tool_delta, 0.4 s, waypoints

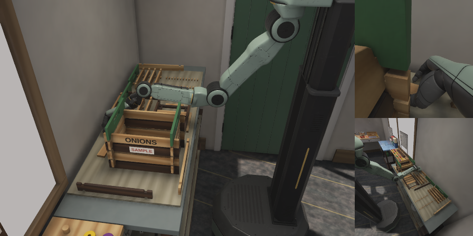R -314 912 1142, -13 85 -51, -97 0 24, 27, tips 19 24 149, 20 88 150, 8 52 90, -13 48 80. Base. Camera 948, 0 58 81, 100 1 0

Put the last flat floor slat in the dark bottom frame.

R496500504500500500501t500500500i500500500m500500500r500500500 B500500500
